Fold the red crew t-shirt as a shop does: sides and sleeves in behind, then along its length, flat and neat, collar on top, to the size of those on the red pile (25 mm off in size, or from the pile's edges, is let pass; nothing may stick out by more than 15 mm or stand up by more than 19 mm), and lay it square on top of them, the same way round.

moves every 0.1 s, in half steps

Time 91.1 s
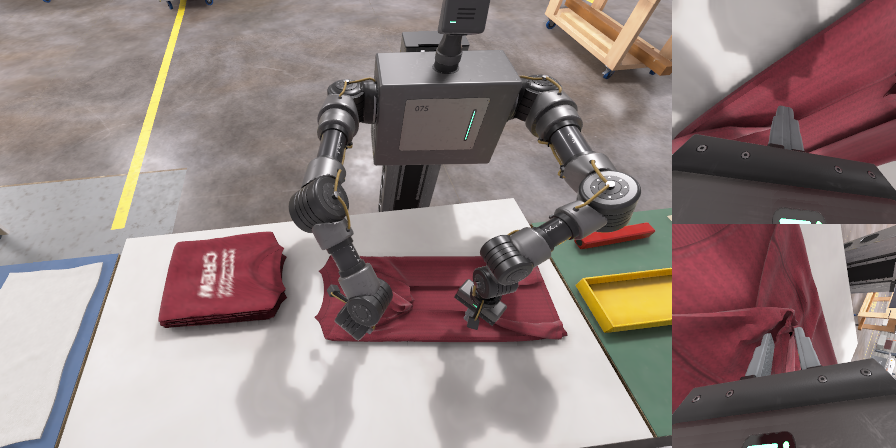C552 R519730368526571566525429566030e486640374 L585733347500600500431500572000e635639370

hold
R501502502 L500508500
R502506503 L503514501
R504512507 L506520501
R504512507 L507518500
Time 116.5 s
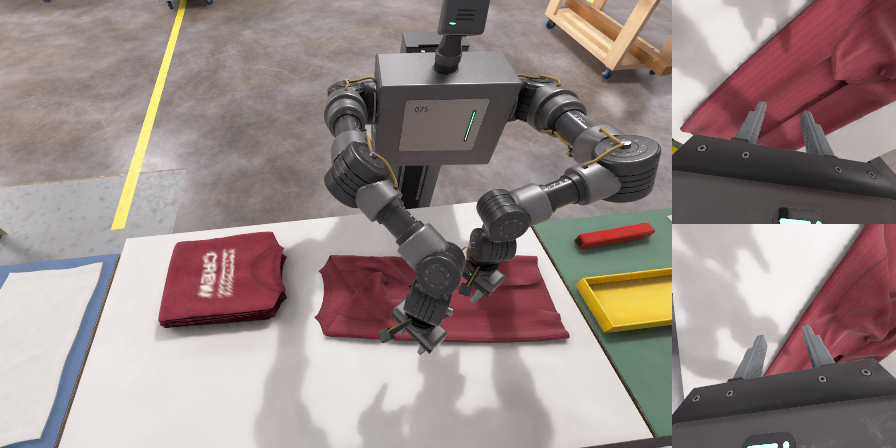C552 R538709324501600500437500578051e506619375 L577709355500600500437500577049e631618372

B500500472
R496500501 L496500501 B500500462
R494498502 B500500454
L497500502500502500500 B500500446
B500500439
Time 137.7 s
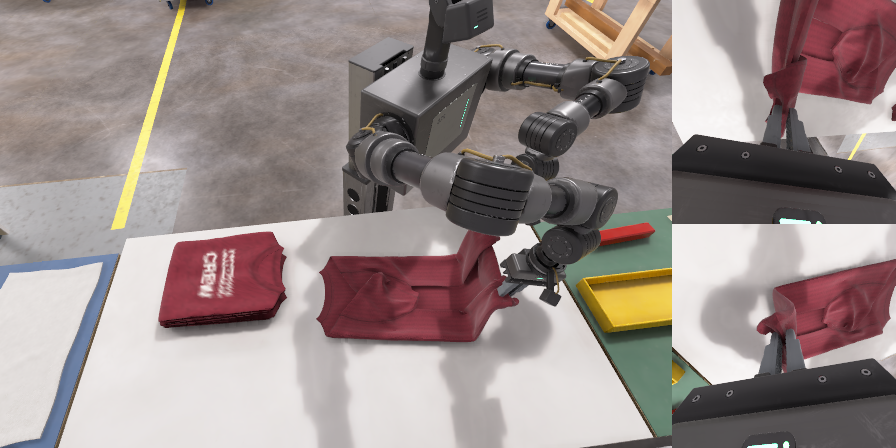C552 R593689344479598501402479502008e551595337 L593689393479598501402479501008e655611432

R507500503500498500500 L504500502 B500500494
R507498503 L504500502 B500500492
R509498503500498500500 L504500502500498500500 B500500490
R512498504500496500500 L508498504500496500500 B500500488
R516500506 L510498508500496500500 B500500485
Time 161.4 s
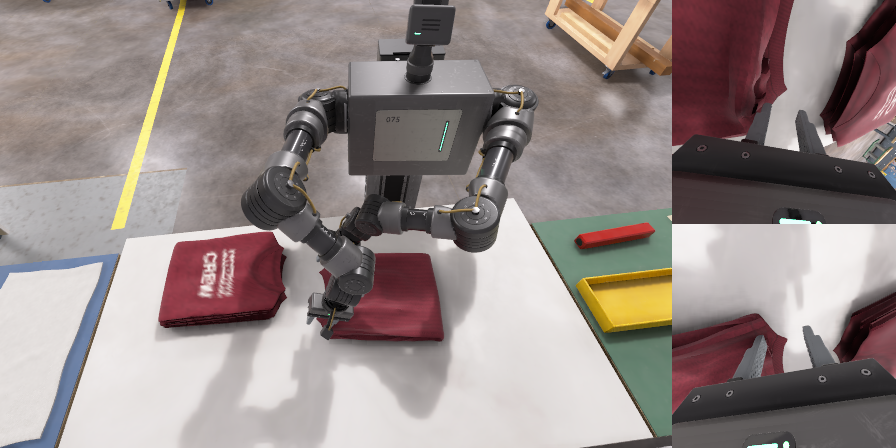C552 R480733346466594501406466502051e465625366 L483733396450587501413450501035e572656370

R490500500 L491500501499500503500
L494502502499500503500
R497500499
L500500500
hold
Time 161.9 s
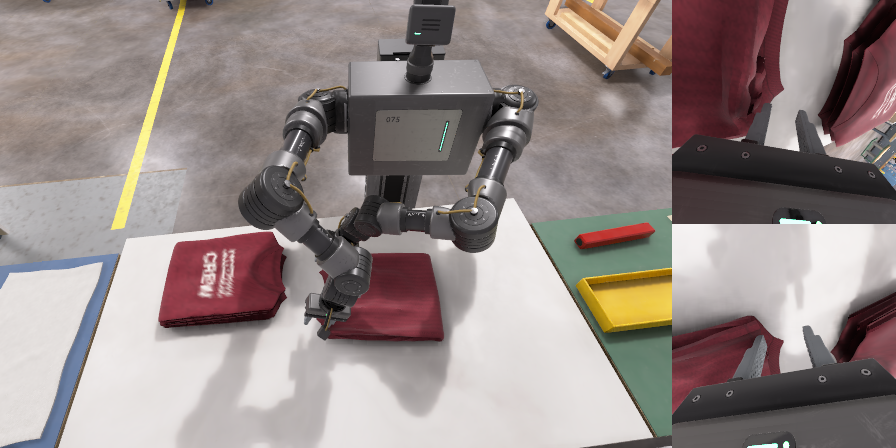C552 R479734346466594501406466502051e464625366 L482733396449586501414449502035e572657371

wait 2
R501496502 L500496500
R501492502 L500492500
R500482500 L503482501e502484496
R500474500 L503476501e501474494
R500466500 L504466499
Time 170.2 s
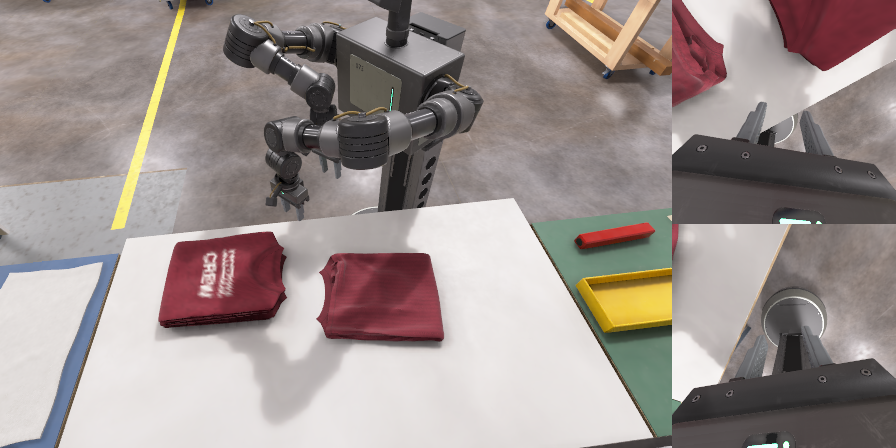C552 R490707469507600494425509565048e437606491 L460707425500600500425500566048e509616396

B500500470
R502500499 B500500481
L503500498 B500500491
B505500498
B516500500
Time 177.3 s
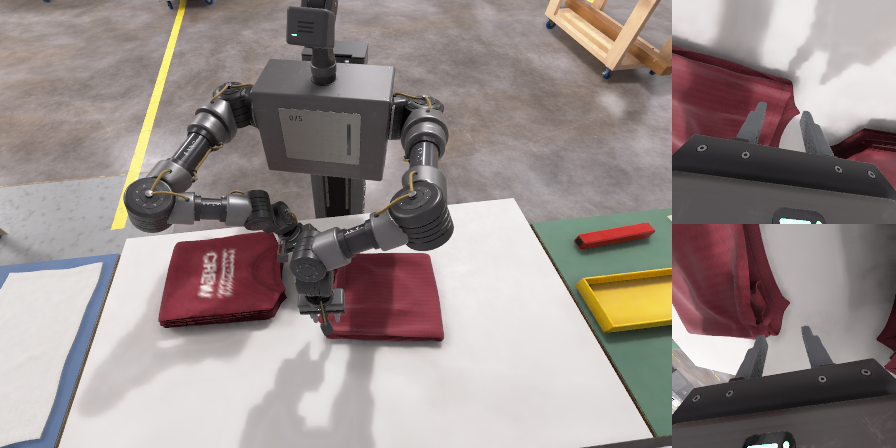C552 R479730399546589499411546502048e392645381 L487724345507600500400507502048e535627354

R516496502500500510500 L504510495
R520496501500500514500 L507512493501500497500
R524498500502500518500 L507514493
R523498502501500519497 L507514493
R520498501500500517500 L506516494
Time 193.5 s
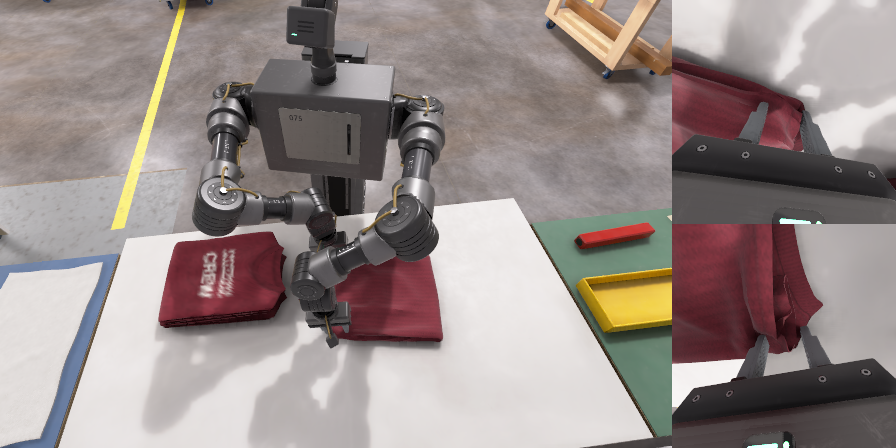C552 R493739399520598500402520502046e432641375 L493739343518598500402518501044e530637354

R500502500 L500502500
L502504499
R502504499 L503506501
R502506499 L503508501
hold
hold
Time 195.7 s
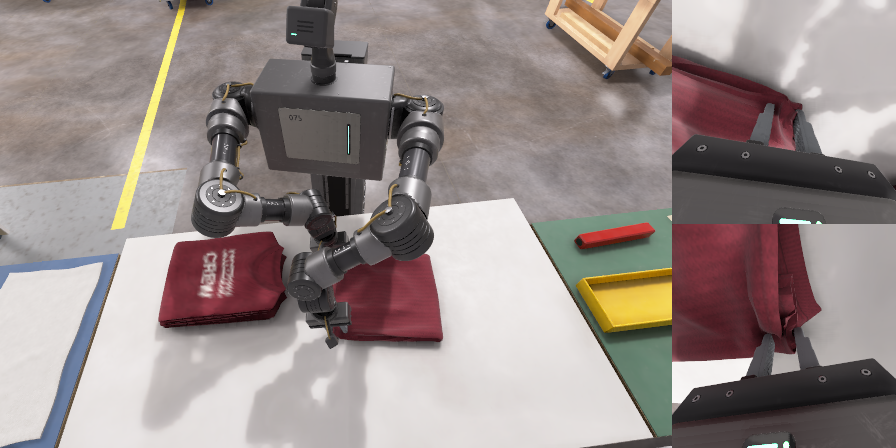C552 R495739399523597500403523502029e431643375 L495739343523597500403523502028e528637354

R507504500500500493495 L510506500500500490496
R507506500500500493500 L509506499
R506504501500500493495 L509508499500500493495
R507506500500500493500 L509508499500500493500
R507506500500500493495 L507506500500500493494
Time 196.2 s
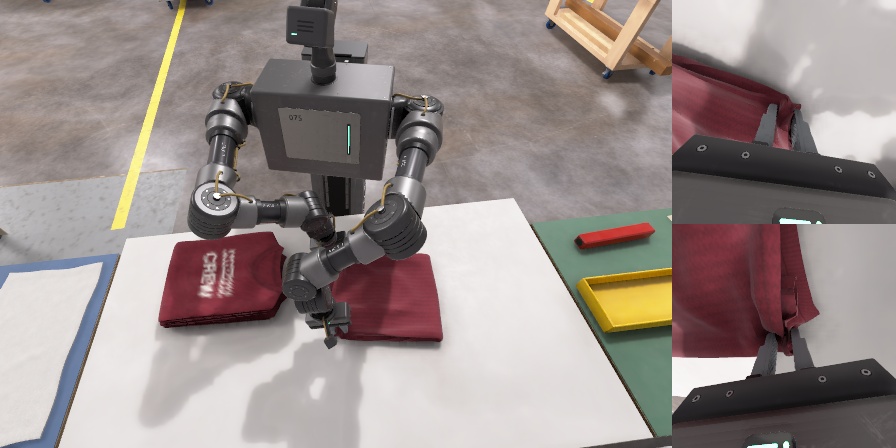C552 R496740399528596499404528501018e428645375 L496739343528596500404528502017e524638355

R506506498501500494500 L510508500500500493500
R507504500501500494494 L507508500500500493494
R509506499501500494500 L509506499500500493500
R507504500501500494494 L507506500499500496494
L507508500501500497500
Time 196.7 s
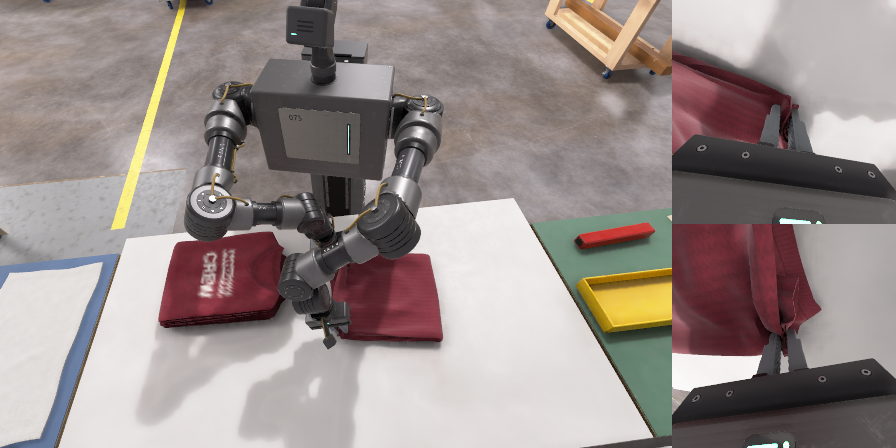C552 R498739399533595499406533501011e425646375 L497739343532595499405532501012e522638356

R502506499502500499496 L504508499502500499494
R502508499
R502508499500500500495 L503508501500500500494
R500506500500500500495 L503508501500500500494
R499508498 L503508501500500500495
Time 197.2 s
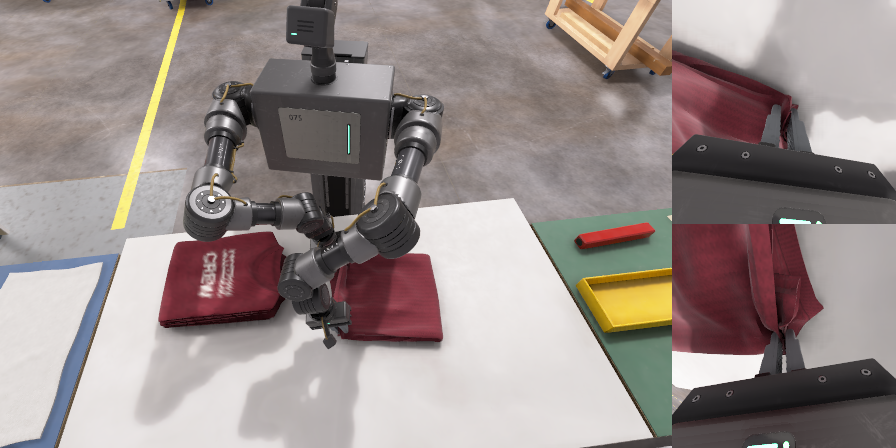C552 R498739399534594499406534501007e424647375 L497739343533594500406533501011e521638356

hold
hold
hold
R499508498
hold
R499506498
hold
R499508498
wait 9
R499506498 L500506500
R497502499 L500502500
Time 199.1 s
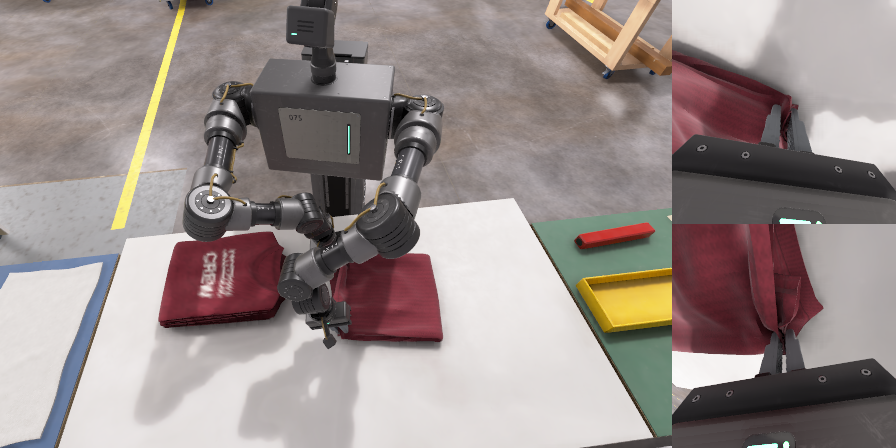C552 R498739399534594499406534501007e424647375 L497739343533594499406533501011e521638356

R497500499 L500500500501500502500
R499496498501500504500 L502496499
R500490500 L502488499501500504500
R501484502502500506500 L503482501502500506500
R501480502502500506500 L503478501500500507500
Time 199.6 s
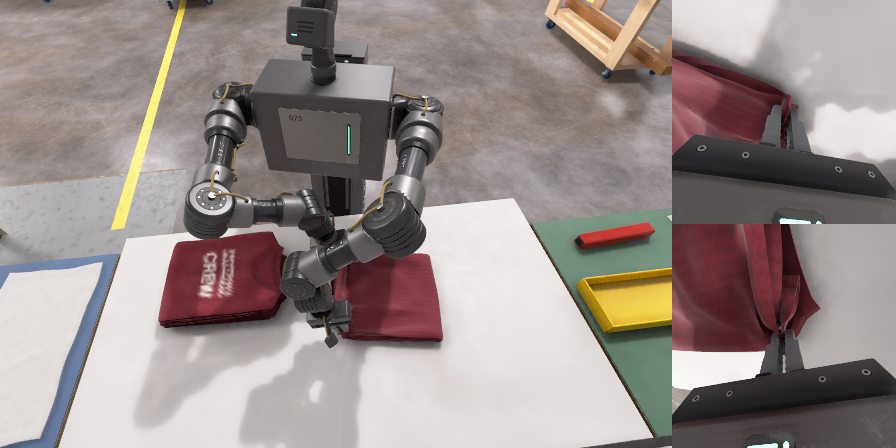C552 R498736399531595500405531501006e426644375 L497737343530595500405530502010e524636356

R503478501500500507500 L502478499499500506500
R503478501499500506500 L502476499499500506500
R501478502499500506500 L502478499501500504500
R501478502501500504500 L502476499501500504500
R503478501502500506500 L502478499501500504500
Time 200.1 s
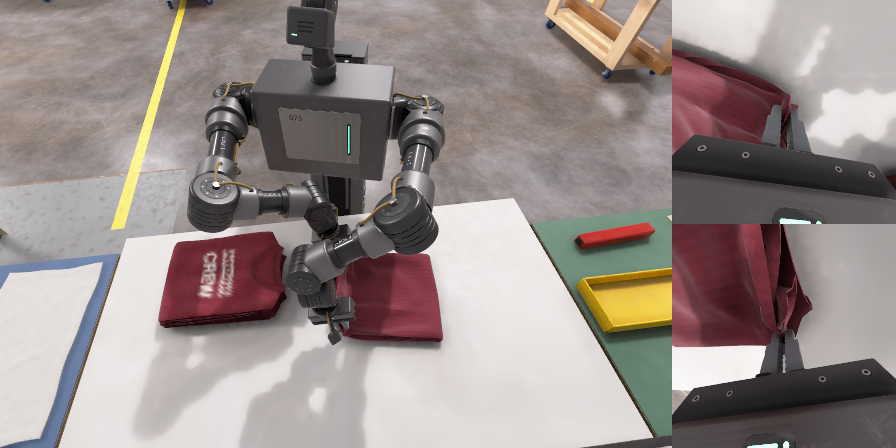C552 R498731399526596500404526501006e430637375 L498731342526597500403526501010e529631355

R503478501502500506500 L500476500501500504500
R501478502500500507500 L500478500502500506500
R501476502499500506500 L502476499500500507500
R501478502499500506500 L502478499
R501482502501500504500 L502482499501500504500e514480500
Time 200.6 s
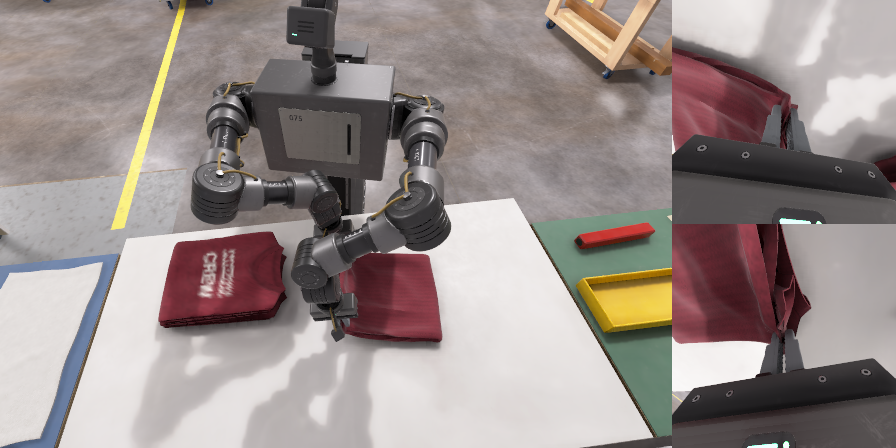C552 R498725399521598500402521501006e434631376 L498726342522598500402522501010e534627354

R500486500 L500486500e508478502
R500492500501500502500 L500492500e504484502
hold
hold
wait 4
R501496502 L500496500
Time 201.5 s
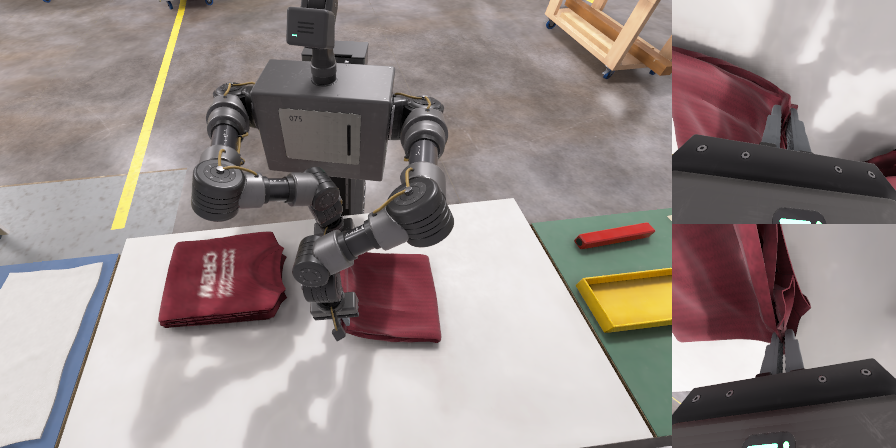C552 R498724399520598500402520501006e435629376 L498724342521598500402521501010e534625354

R503492501 L502490499
R503482501 L502480499
R504474499 L503472501
R504464499 L504464499
R504456499 L506458501498500501500e510456508
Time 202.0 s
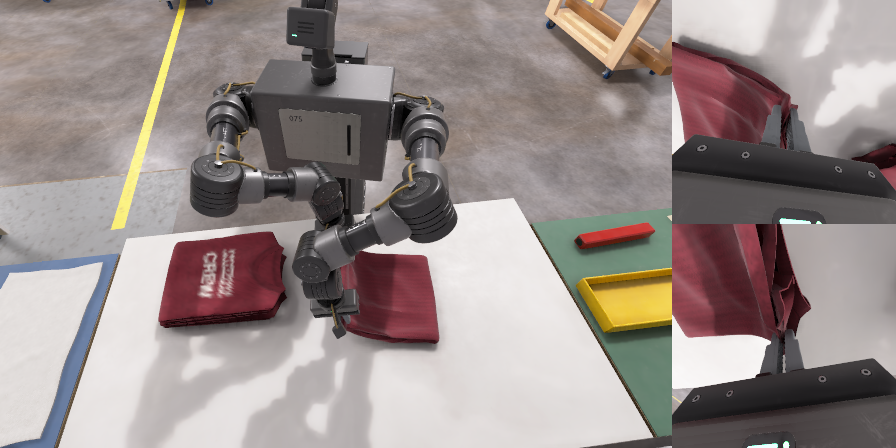C552 R499720399520598500402520501006e435625377 L499720342521598500402521502010e536621355

R504452499 L506452498499500503500e508446512
R506450501499502503500 L504450499e509446513
R506452501 L504450499
R506452501e503452512 L503450501501500502500
R504450499501500502500 L502450499
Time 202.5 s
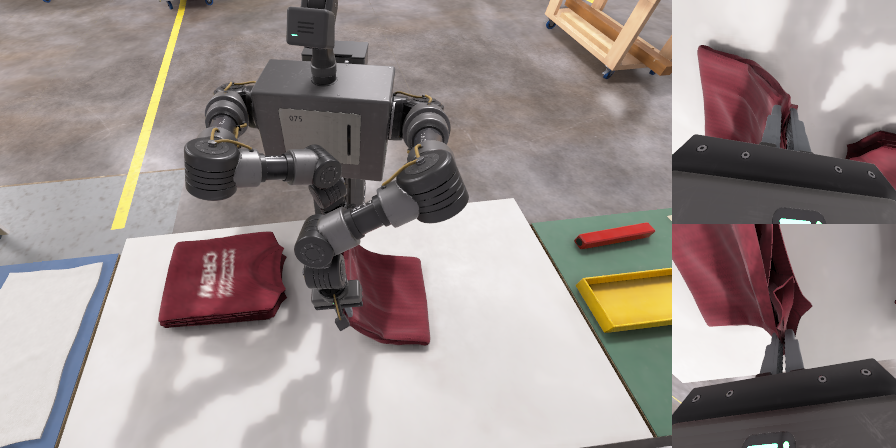C552 R501708399519598500402519502006e435615379 L500708342519598500402519501010e538610357

R502450499 L502452499501500502500
R500450500502500503500 L502452499499500503500
R500452500501500504500 L500450500
R501452502 L500450500499500503500e510456518
R501452502501500504500 L500450500501500504500e506450523
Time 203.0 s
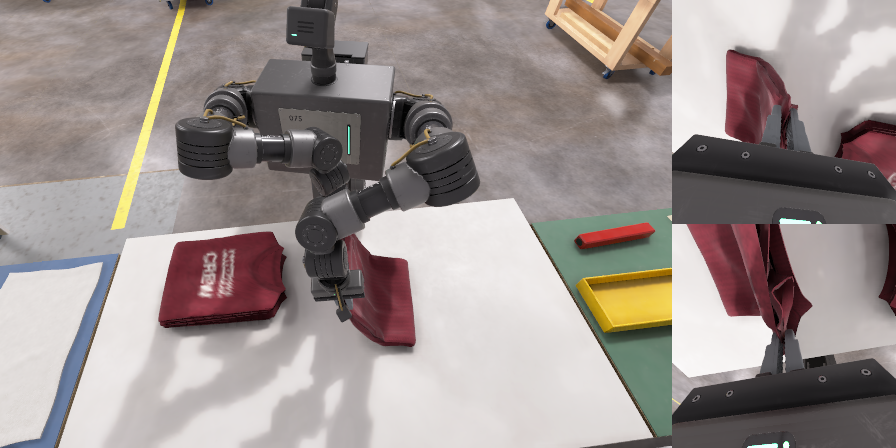C552 R501696399517599500401517502006e435605382 L500696342517599500401517501010e541602360

R498450501501500504500 L498448501501500504500e510452522
R498448501499500506500 L497448502502500506500e514462517
R496448501500500507500 L496448501502500506500
R497450499500500507500 L497450499500500507500
R496450501501500509500 L497450499500500507500
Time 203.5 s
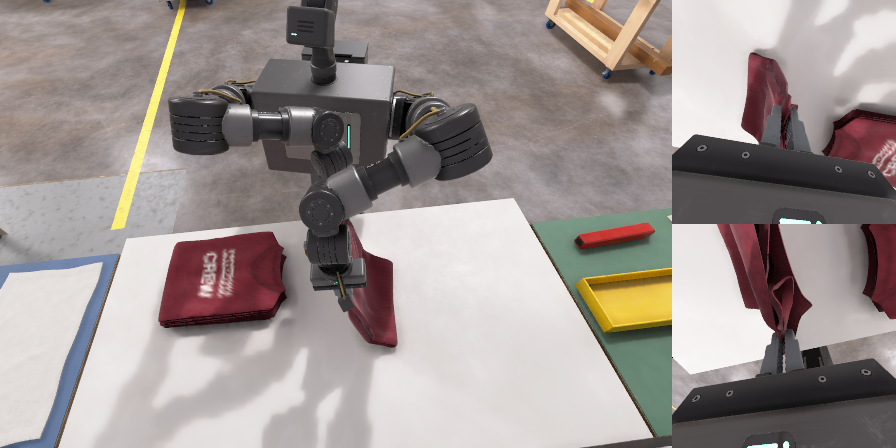C552 R500684399512599500401512502006e435595387 L500684342512599500401512502010e545592364

R496450501501500509500 L496450501500500507500
R494450502501500509500 L493450500501500509500
R494452502501500509500 L493450500500500510500
R493454500500500510500 L493452500500500510500
R494456499501500509500 L493454500500500507500
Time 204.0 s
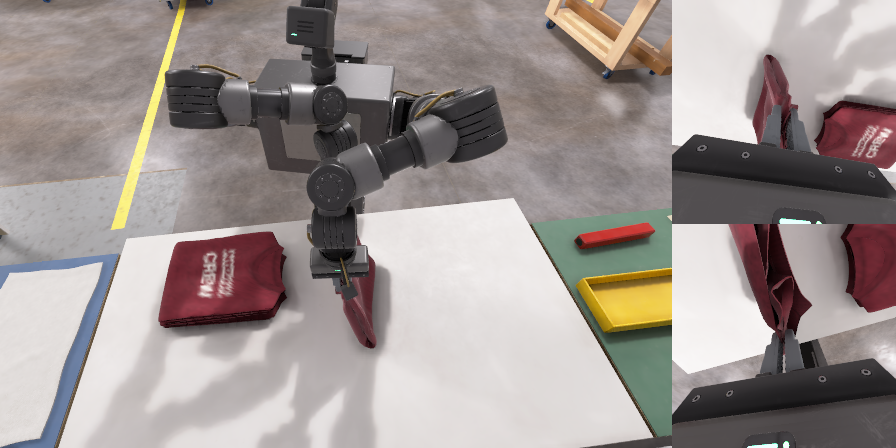C552 R499672399505600500400505502006e435586392 L498672342505600500400505502010e550586368

R493456500501500509500 L493456500501500509500
R488456501501500509500 L488456501501500509500
R487458502500500510500e502462532 L486458500501500509500
R484458501500500510500e504454541 L484460501501500509500
R481460501500500510500e502448547 L481458501500500510500
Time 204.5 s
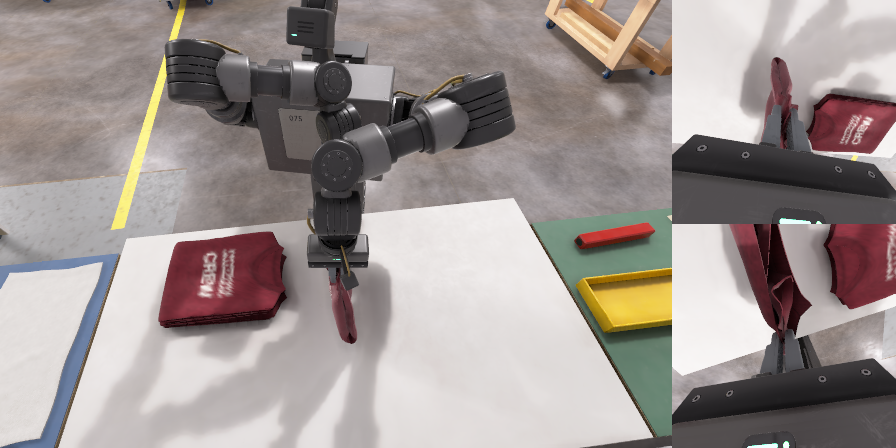C552 R496662399497600501400497502006e436578399 L495662342498600501400498501009e552582371

R478458500500500510500e500454543 L479458502500500510500
R477460501501500512500e501464538 L477460501500500510500
R475462502501500512500e502470535 L476462500501500512500
R474464501501500512500e504464541 L473462499501500512500
R474464501501500512500e504460548 L474464501501500512500
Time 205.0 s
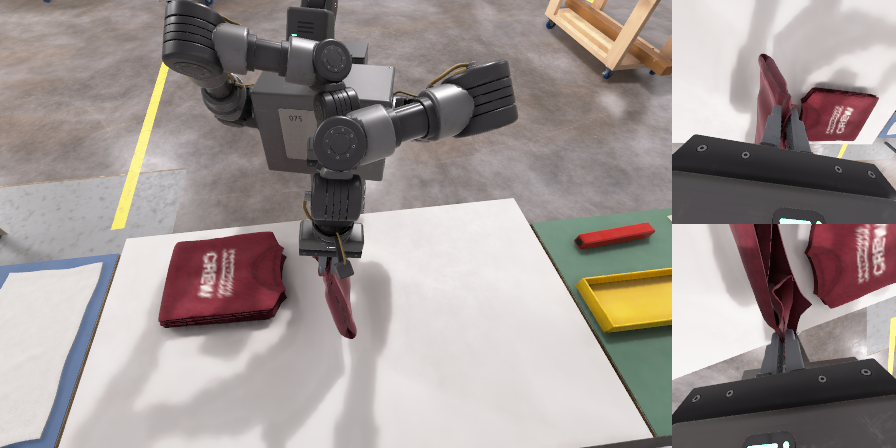C552 R491653399490599501401490502006e436568409 L491653342490599501401490501009e553579373

R477468501501500512500e505466543 L475470502500500510500
R481474503501500509500e504478531 L479476502500500510500
R485484503500500507500 L486482500
R490490500 L492490498501500504500
L494494499
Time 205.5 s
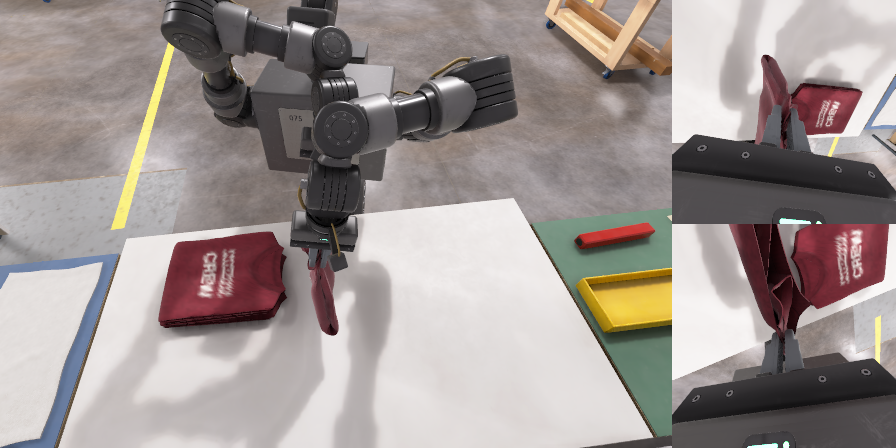C552 R486647399482598501402482502006e437563416 L486647342483598501402483502009e553578374

hold
hold
hold
hold
hold
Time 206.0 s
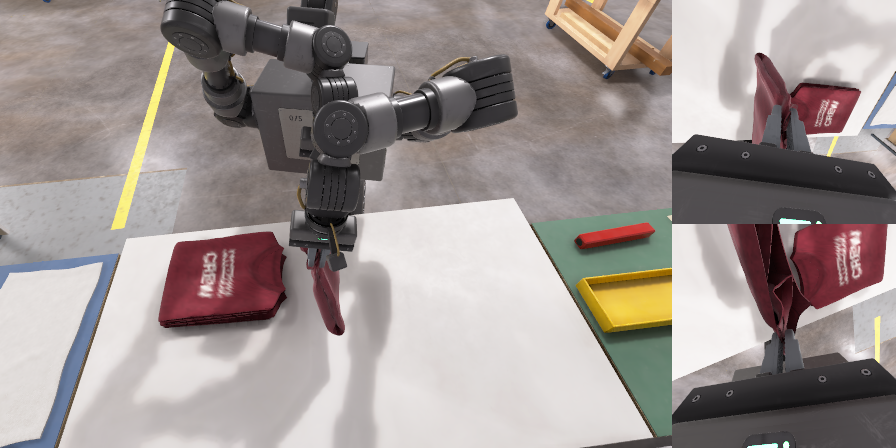C552 R486647399482598501402482502006e437563416 L485647342482598501402482501009e553578374

hold
hold
hold
hold
hold
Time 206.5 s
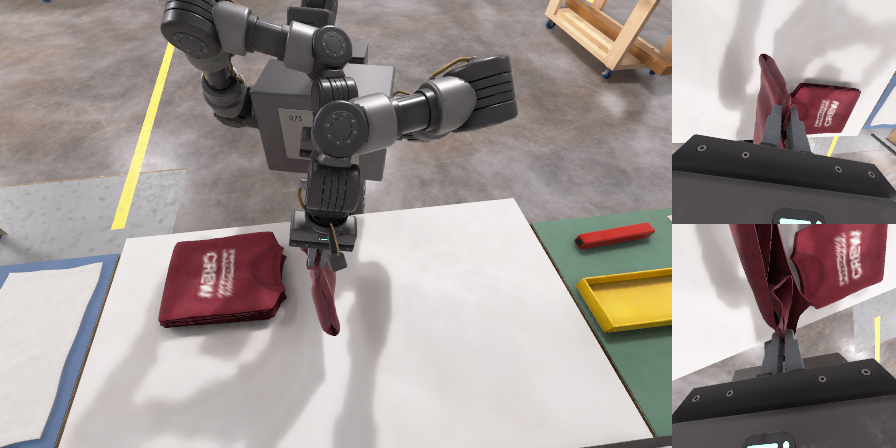C552 R486647399482598501402482502006e437563416 L485647342482598501402482501009e553578374

hold
hold
hold
hold
hold
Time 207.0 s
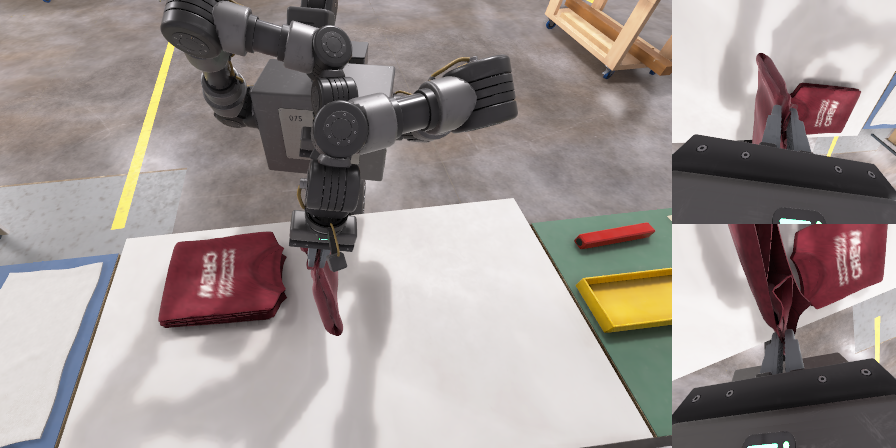C552 R486647399482598501402482502006e437563416 L485647342482598501402482501009e553578374

hold
hold
hold
hold
hold
hold
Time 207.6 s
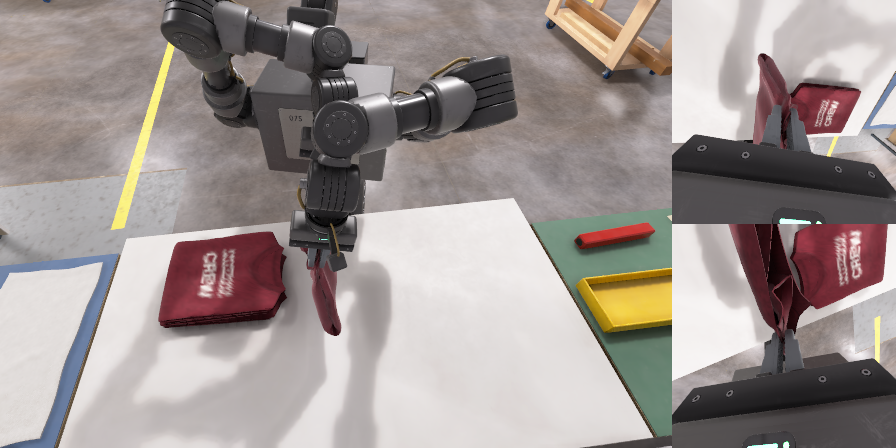C552 R486647399482598501402482502006e437563416 L485647342482598501402482501009e553578374

hold
B500500497
B500500487
B500500470
R496500501 B500500453
L494500502 B500500440
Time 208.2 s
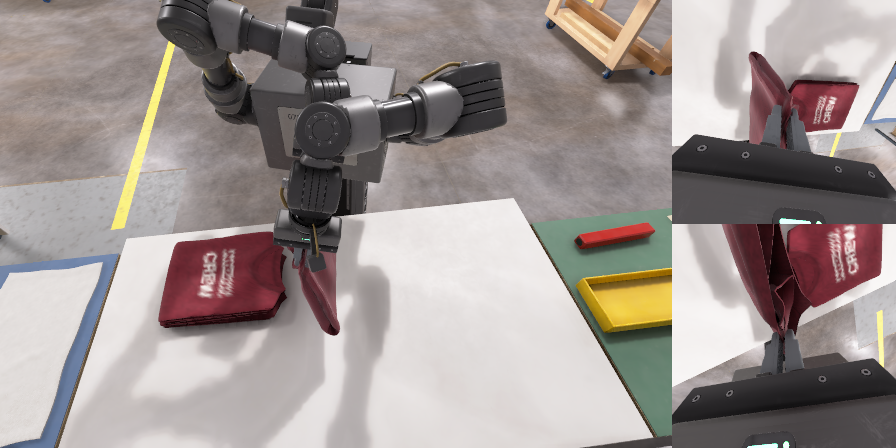C552 R481647400482598502402482509006e433563420 L476647342482598502402482509009e545578370

L492500503 B500500432
R497498502 B500500427
L498498501 B500500427
B500500433
L503498501500502500500 B500500442
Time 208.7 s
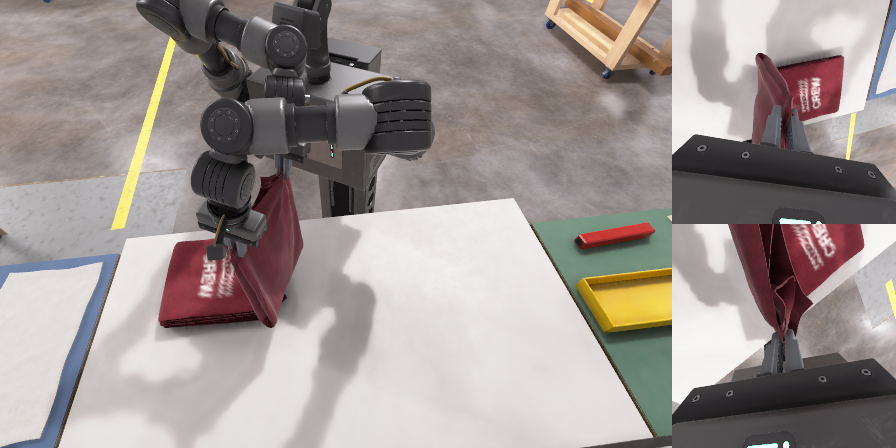C552 R462647405483598506407482533006e421563437 L442647351483598507407482533009e517578360

B500500456
B500500472
R504500499 B500500488
R506500498 L505500497
hold
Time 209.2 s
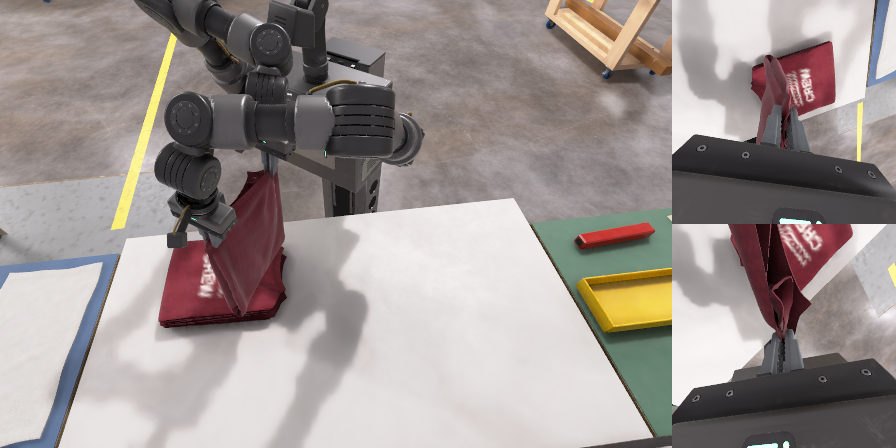C552 R456647408484598508411482542006e418563443 L431647356484598508411482542009e506578358

hold
hold
hold
hold
hold
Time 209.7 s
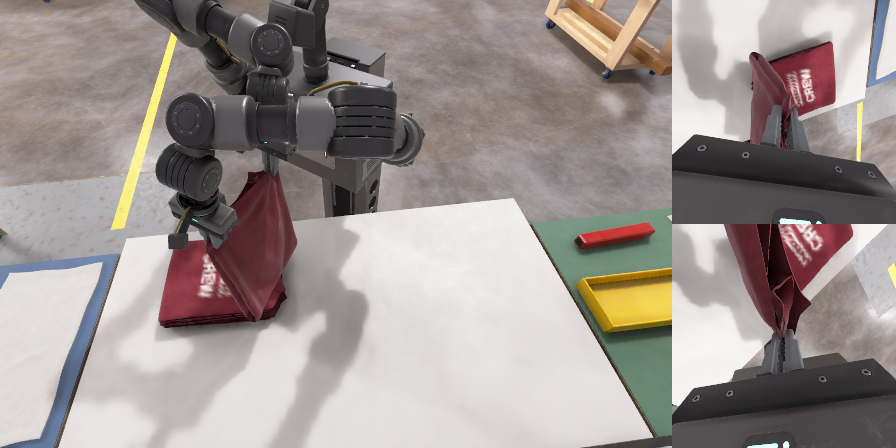C552 R456647408484598508411482542006e418563443 L432647356484598508411482542009e506578358

hold
hold
hold
R498500501498500501500 L498500501498500501500
R498498501491498501500 L498498501491498501500
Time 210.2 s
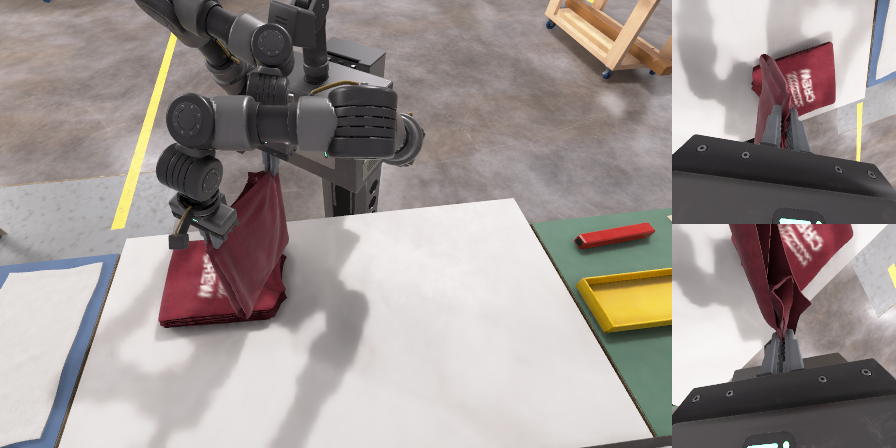C552 R456647408484598508411482541006e418563443 L432647356484598508411482542009e506578358

R496498501485498503500 L498496501483498504500
R491498501488498503500 L494496502486496505500
R483500504495498503500 L489498502
R478500503499496503500 L486500500499496503500
R472500502502496503500 L481502496501496504500
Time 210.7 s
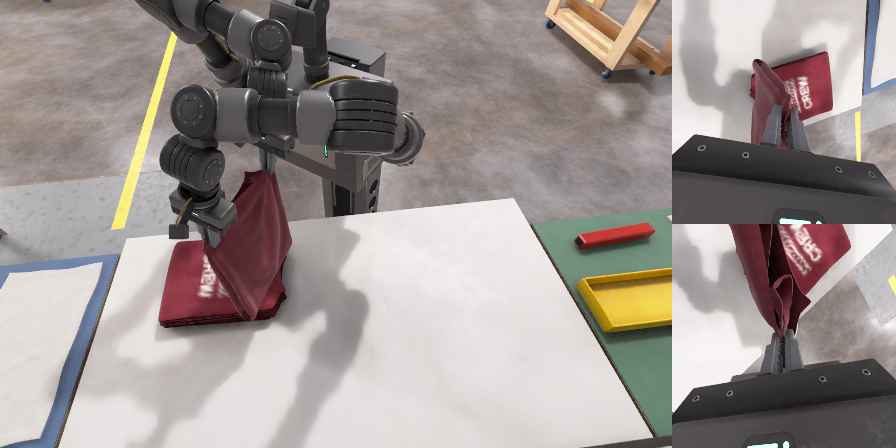C552 R453647408481598500410483541006e415562445 L430646356482598500410483540009e506577359

R468500502501496504500 L476502497501496504500
R463500506501494504500 L473500499501494504500
R457500507502492506500 L469500501502494506500
R451500506502492506500 L465500502502492506500
R445502504503492508500 L461502500503492508500
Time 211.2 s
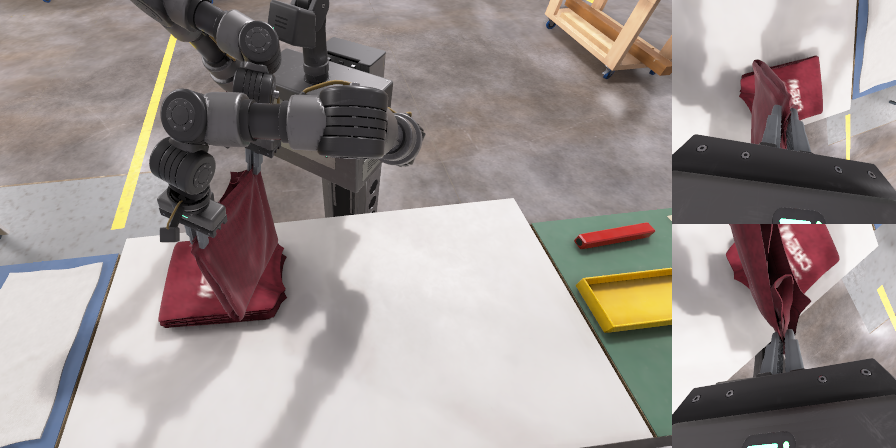C552 R444647409478597500409479535006e411561448 L423647355478597500409479536009e502579359

R440502504503492508500 L457502497503490508500
R438502505503492508500 L457502497501492509500
R438500508503490508500 L457500500501490509500
R438500508503490508500 L457500500503490508500
R437500506504490509500e483494521 L457500500504490509500
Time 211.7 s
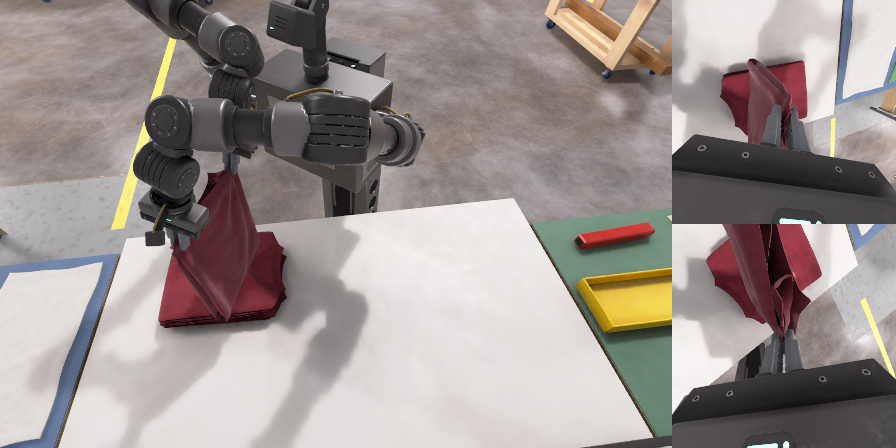C552 R429647410472596500408473528006e404560451 L413647355471596500408472527009e496582360

R437502504504492509500e486492522 L457502500504492509500
R437500504504490509500e492488524 L457502500503490508500
R438500505504490509500e496486529 L457500500503490508500
R437500506503490508500e493488526 L457500500503490508500
R437500506503492508500 L457500500504490509500
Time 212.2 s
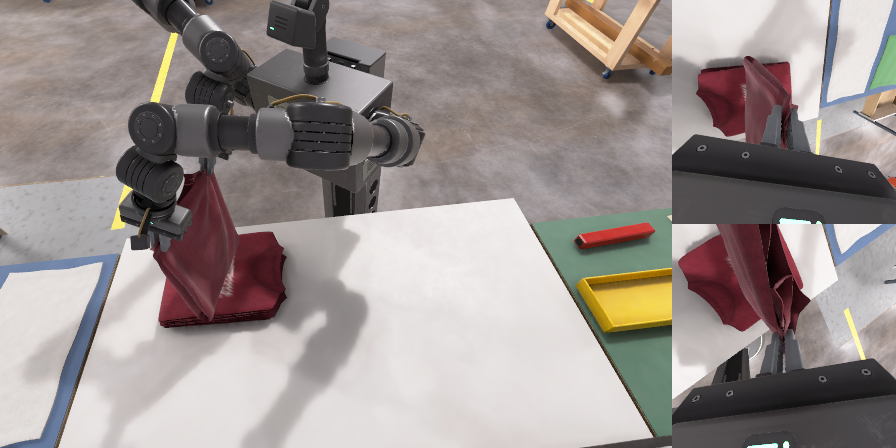C552 R414648411465594501408466519006e402558457 L403648355465594501408466519009e490586361

R437500504503490508500 L457502500504490509500
R437502504504490509500 L457502500504490509500
R437502504504490509500 L457502500504492509500
R437500504504492509500 L457500500503492508500
R437500504504492509500 L458500502503490508500
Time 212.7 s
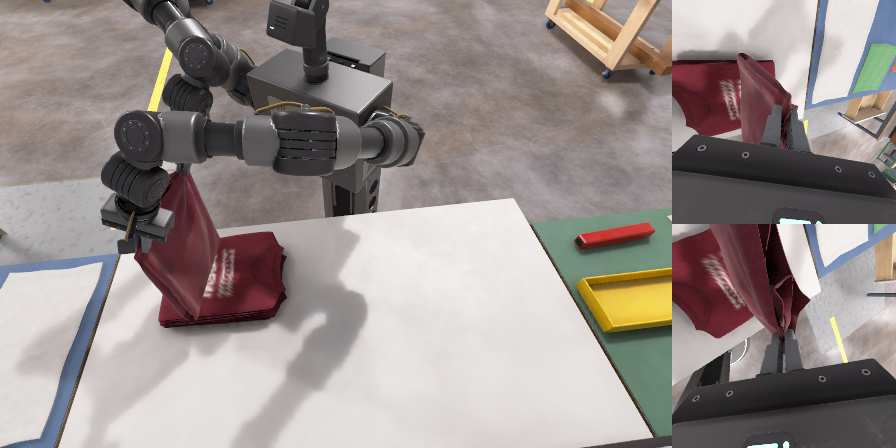C552 R398648412459591501409459511006e396559460 L392648355459591501410459511009e483589363

R437502504504490509500 L456500503504490509500
R437502504504490509500 L456502503504490509500
R437500504506490508500 L457502500506490508500
R437500504506492508500e483504511 L458500502506490508500
R437500504506492508500e483504511 L458500502506492508500
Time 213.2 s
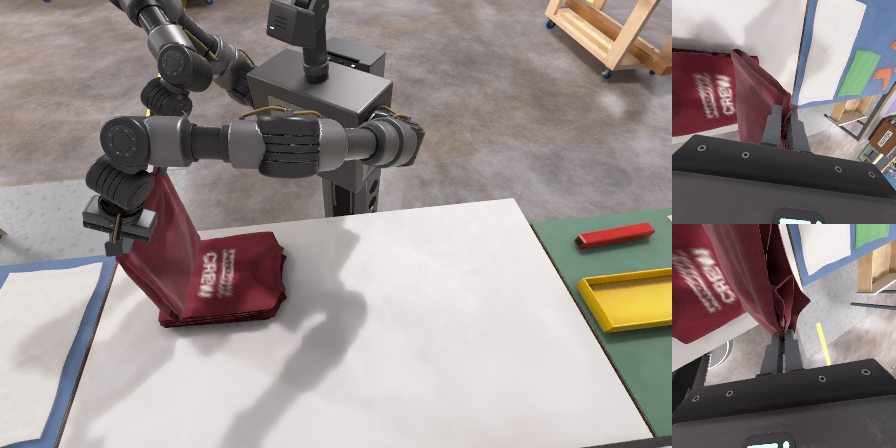C552 R385649412454589501411454503006e391560462 L383649355454589501411454503009e476593366

R436500502504492509500e482506510 L456500503504492509500
R439500503504490509500e478506507 L456500503504490509500
R439502503506492508500e478508507 L458500502506490508500
R442502503506492508500e480508506 L461500502506492508500
R445502501504492507500e482508505 L463502503504494507500
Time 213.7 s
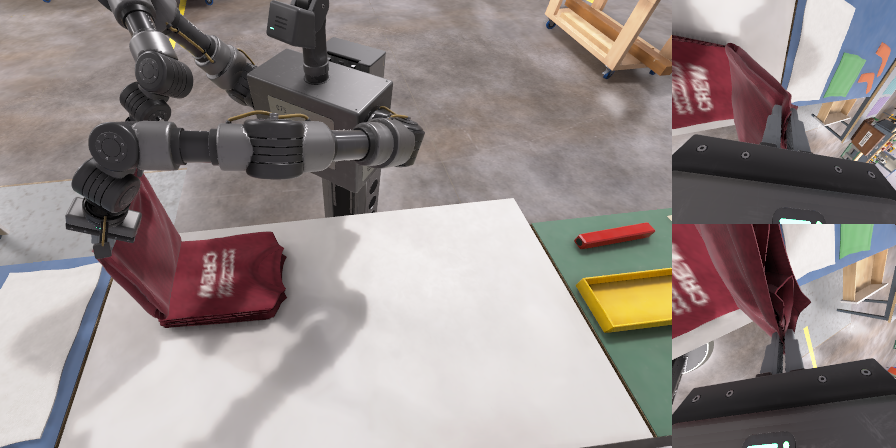C552 R368649413448585501415448494006e386562463 L371649355447585501415447494009e469598370

R452500501504492507500 L468500502504494507500
R460500501504494507500 L472500502503494505500
R467498501502496506500 L477500501503494505500
R469498501501496504500 L479500502503494505500
R477498501502496503500 L484500501
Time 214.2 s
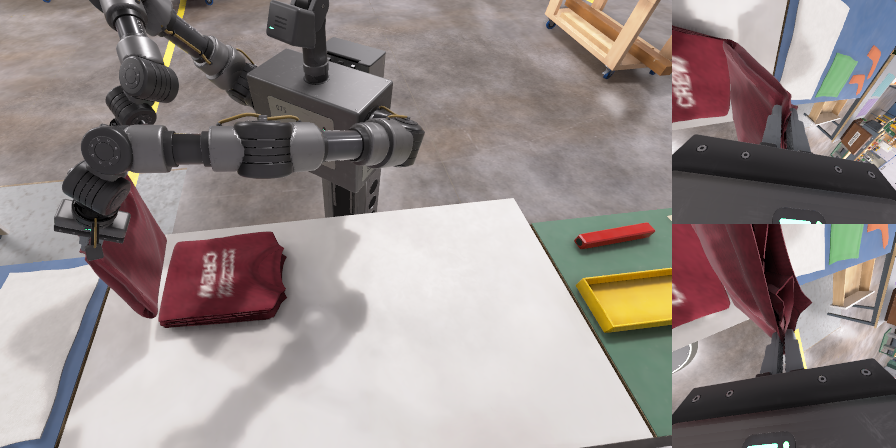C552 R359649413444583501417445489006e382564464 L365649356444583501418445489009e464601374

R481500501 L487500502502496503500
R488500501502498503500 L491500501
R493500500 L494498499
hold
hold
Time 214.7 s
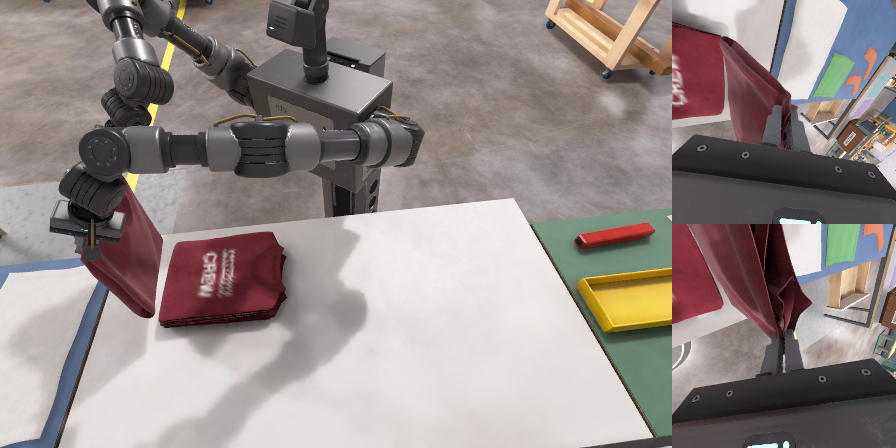C552 R355649413443582501419443487006e381564464 L362650356443582501419443487009e462603376

hold
hold
R500500500
hold
hold
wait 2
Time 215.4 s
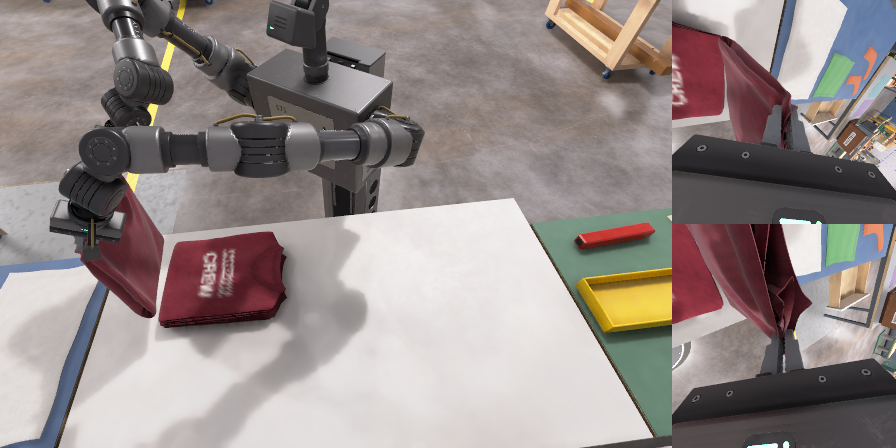C552 R355650413443582501419443487006e381564464 L362650356443582501419443487009e462603376

hold
hold
R503500501 L500502500
R507504503498502501500 L498504501498502501500
R508508504497504499500 L498508501497504499500
R509510503497504499500 L499510503497506499500
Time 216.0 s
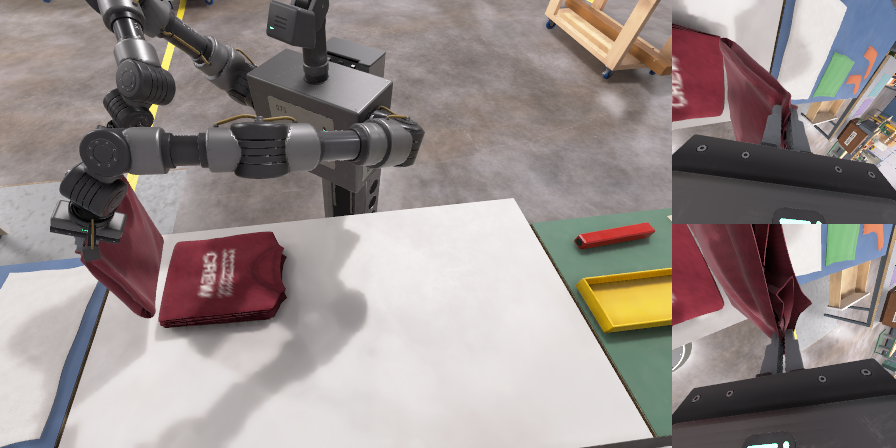C552 R356650413442582501419443488006e381565464 L362650356443582501419443488009e462603376

R512512504497506499500 L499512503496506501500
R514516503496506501500 L499514503496506501500
R517516503496506501500 L501516502496506501500
R517516503496504501500 L504518502
R514516503497504499500 L504516502498504501500
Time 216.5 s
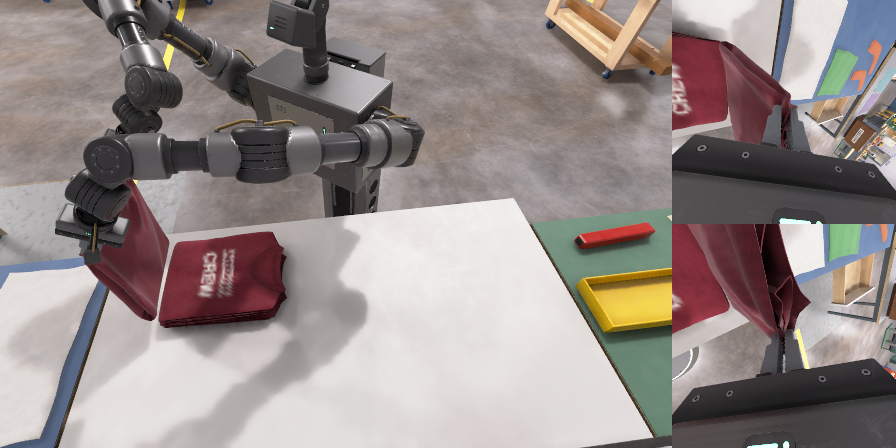C552 R359654414443582501418443494006e381565462 L362654357443582501418443494009e463604374

R514518503 L507516503
R513518501500502500500 L508516502498502501500
R513516501 L510516500
R511516502 L512516499
R514514503 L514514503
